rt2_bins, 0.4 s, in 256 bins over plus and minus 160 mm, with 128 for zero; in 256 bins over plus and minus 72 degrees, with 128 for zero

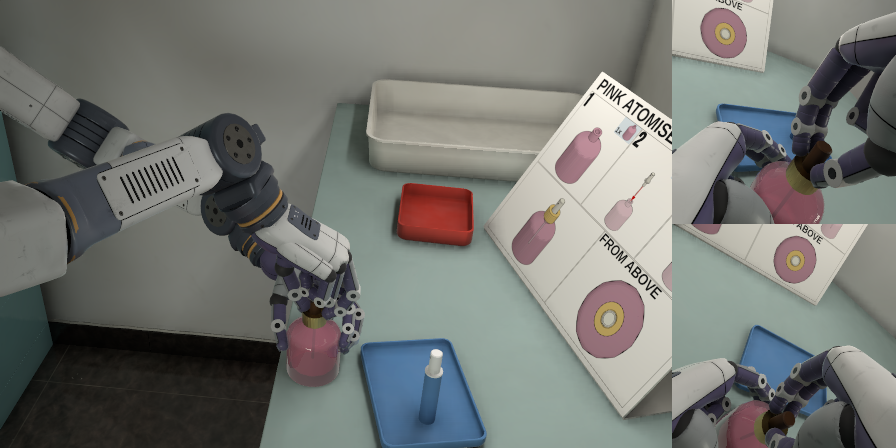R 664 15 904, 0 0 -100, 100 1 0, 13, tips 15 35 122, 23 61 123, 6 64 124, -10 40 60, -21 40 54. L 664 15 848, 12 -87 -47, -99 -13 0, 58, tips 15 -11 125, 23 -83 126, 6 -85 125, -10 -43 56, -22 -42 51. Camera 729 -658 1449, -6 84 -54, 100 9 4

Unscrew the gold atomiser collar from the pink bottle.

0 128 128 128 129 128 172 207 128 115 131 129 135 129 128 135 130 128 128 130 128 127 130 128 128 128 128 128 128 140 128 128 128 128 128 128 128 128 128 128 128 128 128 128 128
